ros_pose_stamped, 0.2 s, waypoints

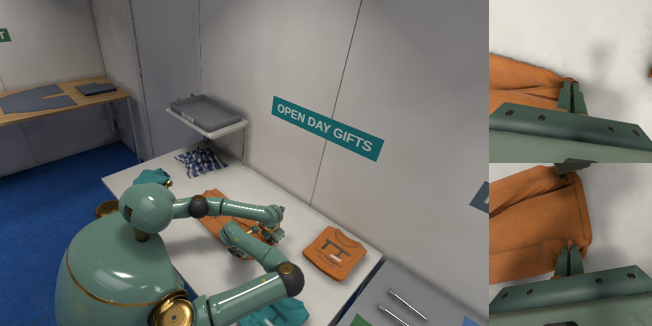R 526 -55 19, 41 6 -91, 4 -100 -5, 3. L 671 -71 21, 28 13 -95, 5 -99 -12, 4. Base. Camera -8 -602 997, 56 61 -56, 76 -65 5
right_pose: {position: {x: 0.5264, y: -0.0551, z: 0.0193}, orientation: {x: -0.977, y: -0.013, z: -0.212, w: 0.028}}
right_gripper: {position: 0.0032}
left_pose: {position: {x: 0.6710, y: -0.0706, z: 0.0207}, orientation: {x: -0.988, y: -0.017, z: -0.143, w: 0.064}}
left_gripper: {position: 0.0035}
base: {forward: 0.0000, left: 0.0000, turn_left: 0.000}

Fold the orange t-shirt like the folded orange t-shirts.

right_pose: {position: {x: 0.5273, y: -0.0547, z: 0.0168}, orientation: {x: -0.977, y: -0.013, z: -0.210, w: 0.027}}
right_gripper: {position: 0.0013}
left_pose: {position: {x: 0.6716, y: -0.0707, z: 0.0178}, orientation: {x: -0.988, y: -0.019, z: -0.141, w: 0.063}}
left_gripper: {position: 0.0015}
base: {forward: 0.0000, left: -0.0001, turn_left: 0.000}
